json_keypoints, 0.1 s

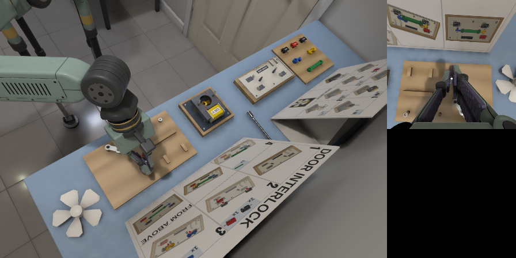R 821 138 74, 41 11 -91, 26 -97 0, 4. Camera 979 96 642, -32 31 -90, 42 89 16
{"arm": {"points": [771.7, 125.0, 182.4, 817.6, 149.9, 73.6, 823.8, 126.8, 73.6]}}

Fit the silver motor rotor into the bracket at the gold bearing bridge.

{"arm": {"points": [771.7, 125.0, 185.9, 818.1, 147.9, 77.1, 823.3, 128.6, 77.1]}}
